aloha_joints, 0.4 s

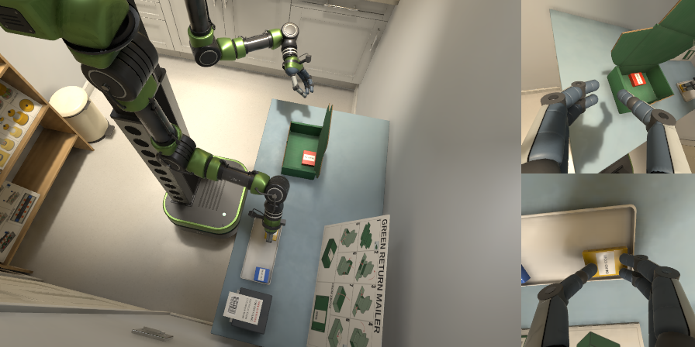R joints 6 -1 89 -40 -83 -92, 460 -331 932, 4 0 -100, 0 100 0, 30, tips 0 -24 145, 12 24 146, -12 23 146. L joints 32 -7 97 76 -106 38, 479 229 1050, 63 -49 -60, -35 -87 35, 26, tips 0 22 146, 12 -21 147, -12 -21 147. Torso joints 835. Base. Camera 475 -634 2105, -8 40 -91, 97 22 1
[0.566, -0.122, 1.686, 1.318, -1.859, 0.655, 0.20, 0.000, 0.022, 0.146, 0.012, -0.021, 0.147, -0.012, -0.021, 0.147, 0.108, -0.017, 1.562, -0.694, -1.454, -1.613, 0.24, 0.000, -0.024, 0.145, 0.012, 0.024, 0.146, -0.012, 0.023, 0.146, 0.835, 0.000, 0.000, 0.000]

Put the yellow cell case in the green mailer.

[0.565, -0.122, 1.687, 1.318, -1.858, 0.657, 0.21, 0.000, 0.022, 0.146, 0.012, -0.021, 0.147, -0.012, -0.021, 0.147, 0.157, -0.011, 1.551, -0.695, -1.418, -1.646, 0.24, 0.000, -0.024, 0.145, 0.012, 0.022, 0.146, -0.012, 0.023, 0.146, 0.835, 0.000, 0.000, 0.000]
